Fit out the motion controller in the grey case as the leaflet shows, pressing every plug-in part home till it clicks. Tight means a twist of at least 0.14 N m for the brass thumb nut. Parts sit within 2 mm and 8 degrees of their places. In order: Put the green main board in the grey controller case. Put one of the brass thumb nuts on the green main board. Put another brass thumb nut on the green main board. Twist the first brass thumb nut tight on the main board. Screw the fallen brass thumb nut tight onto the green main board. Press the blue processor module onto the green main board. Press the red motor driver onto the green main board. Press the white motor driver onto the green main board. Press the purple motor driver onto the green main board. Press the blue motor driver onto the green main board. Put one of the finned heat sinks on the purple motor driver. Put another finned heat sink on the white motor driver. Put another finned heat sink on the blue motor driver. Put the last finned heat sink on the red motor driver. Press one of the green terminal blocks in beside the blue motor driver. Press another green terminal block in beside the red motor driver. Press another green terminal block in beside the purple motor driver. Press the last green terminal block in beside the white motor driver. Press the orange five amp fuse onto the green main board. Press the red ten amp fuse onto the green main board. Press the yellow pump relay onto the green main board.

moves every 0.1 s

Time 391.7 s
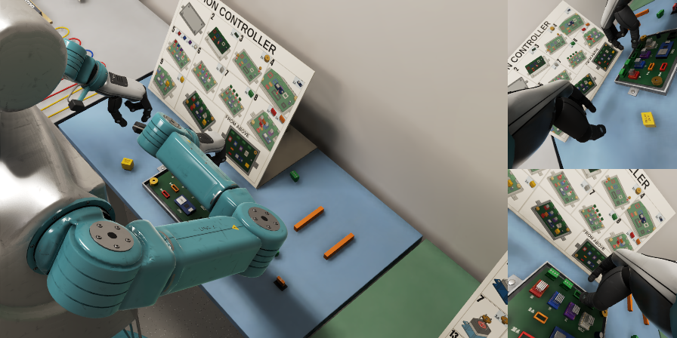C551 R479764459501600501578499563015t515526624i516568625m507544569e504714380 L436761492502600500404502471018t515477624i515430625m506457574e343691499

R552500455503504502500e536495443
R556500464503504502500e530490446
R559500487503504502500m500500502e520487465
R559501511503504502500e511487488
R553501534504504502500e503490514
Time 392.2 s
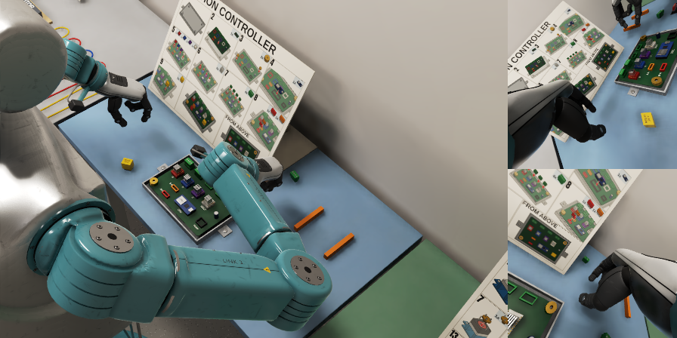C551 R511764445497600508582498557018t515524624i515570626m506543574e517709359 L436761492502600500404502471018t515477624i515430625m506457574e343691499

R543503546504504502500e495494530
R532509545503504501500e489498535
R523514535503503500500
R514516521
R506514510
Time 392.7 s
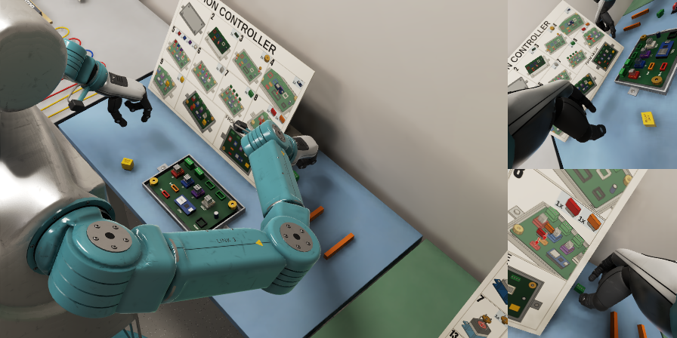C551 R527769464495599513586497552018t515524624i515570626m506543574e513708372 L436761492502600500404502470018t515477624i515430625m506457574e343691499

R501509504
hold
hold
hold
R500501500
hold
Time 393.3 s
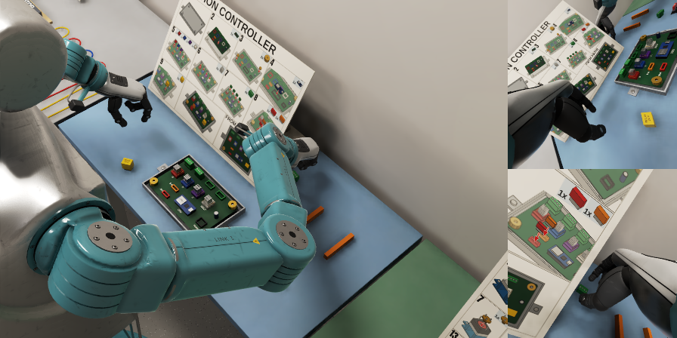C551 R527771465496599513586497552018t515524624i515570626m506543574e512709373 L436761492502600500404502471018t515477624i515430625m506457574e343691499

hold
hold
R499502500t500504500i500495500
R499505500
R500507500i500494500
R500508500t500503501i500494500
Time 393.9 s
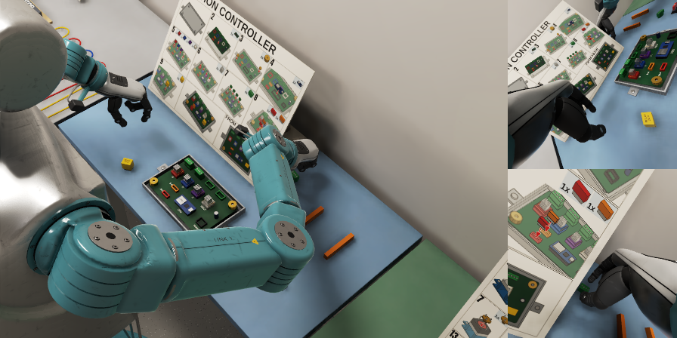C551 R527773465496599513586497552012t515528624i515565626m506543574e511710374 L436761492502600500404502471018t515477624i515430625m506457574e343691499

R500507500t500503501i500494500
R500505500t500504500i500494500
Rt500506500i501494500
R500501500t500506500i501494500
Rt500505500i501493500
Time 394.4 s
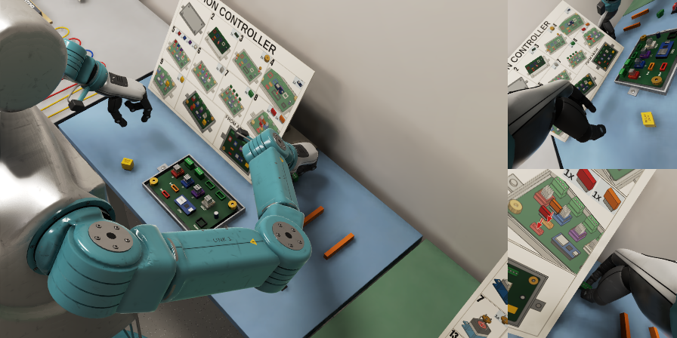C551 R527775465496599513586497552003t515533625i516558626m506543574e511710374 L436761492502600500404502471018t515477624i515430625m506457574e343691499

Rt500504498i500495498
Rt501508497i502490496m500500498
R500499500t501513495i502486494m500500497
R500492500m500500497
R498485497t501514496i502486495m500500497
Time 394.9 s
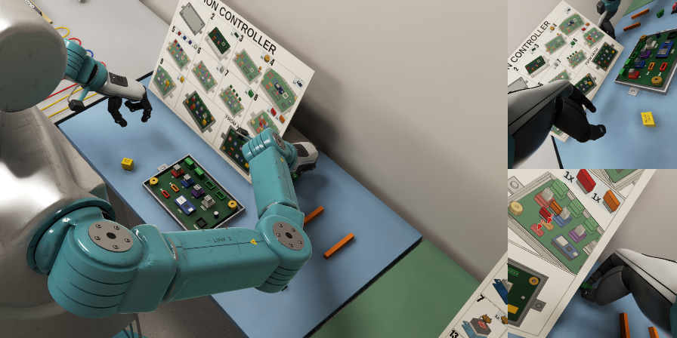C551 R527774465496599513586497552001t515534624i516556626m506544572e511710374 L436761492502600500404502471018t515477624i515430625m506457574e343691499

R492480489500499501500t502514496m500500497
R485478478500498501500m500500497e515494477
R476485464500497500500e515497466
R466494453500496500500m500500497e511503459
R455500451499495500500e505508461
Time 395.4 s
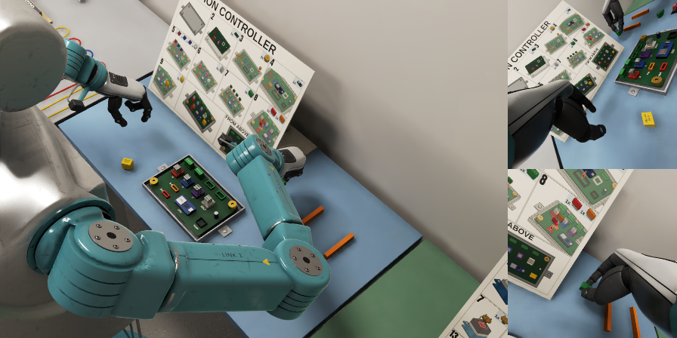C551 R517766451495599514583496555001t515534624i516556626m506544568e517709360 L436761492502600500404502471018t515477624i515430625m506457574e343691499

R448501460499495501500e499510473
R443501487499495501500m500500497e491513501
R442501514499495500500e483515529
R446501533499495500500e477514544
R455500538500496500500m500501498e476509545
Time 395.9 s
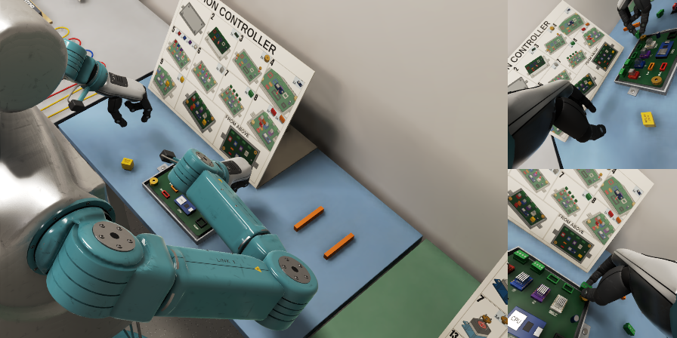C551 R489766448494599512578497562001t515534624i516556626m506544564e511716364 L436761492502600500404502470018t515477624i515430625m506457574e343691499

R469500530500497501500
R481500519500498500500
R492502509500499500500
R497504503
R500503500
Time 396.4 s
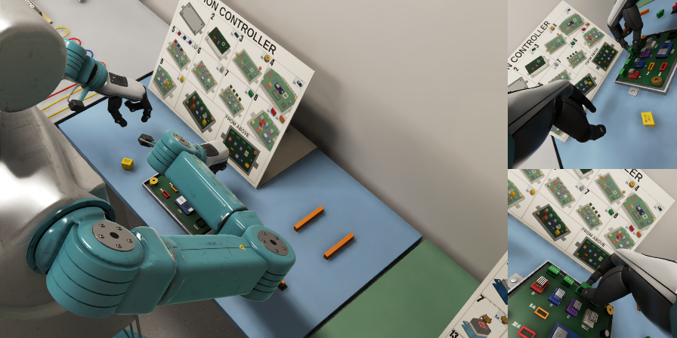C551 R480767457494599512576497565001t515534624i516556626m506545563e505717374 L436761492502600500404502471018t515477624i515430625m506457574e343691499

R500502500
hold
hold
hold
R502504500500501501500
R503507500499502501500
